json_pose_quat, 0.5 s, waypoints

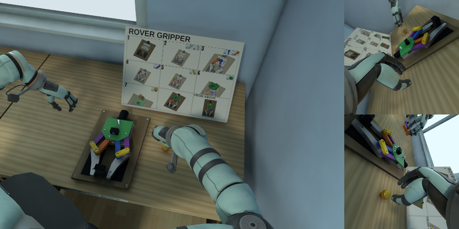R 495 -120 80, 29 8 -95, 5 99 9, 28, tips 13 19 104, 18 60 105, 4 60 105. L 379 216 106, 0 0 -100, -65 76 0, 24, tips 12 -21 104, 18 -58 105, 3 -57 105. Base. Camera 132 -392 785, 52 35 -78, 60 -80 4
{"right": {"position": [0.495, -0.120, 0.080], "rotation": [0.145, 0.031, 0.988, 0.043], "gripper": 0.028, "thumb": [0.013, 0.019, 0.104], "index": [0.018, 0.060, 0.105], "middle": [0.004, 0.060, 0.105]}, "left": {"position": [0.379, 0.216, 0.106], "rotation": [0.002, 0.349, -0.937, 0.000], "gripper": 0.024, "thumb": [0.012, -0.021, 0.104], "index": [0.018, -0.058, 0.105], "middle": [0.003, -0.057, 0.105]}, "base": [0.000, 0.000, 0.000]}

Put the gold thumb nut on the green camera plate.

{"right": {"position": [0.509, -0.115, 0.026], "rotation": [-0.008, 0.034, 0.999, -0.002], "gripper": 0.041, "thumb": [0.013, 0.012, 0.104], "index": [0.018, 0.066, 0.105], "middle": [0.004, 0.066, 0.105]}, "left": {"position": [0.379, 0.217, 0.106], "thumb": [0.012, -0.022, 0.104], "middle": [0.003, -0.058, 0.105]}}
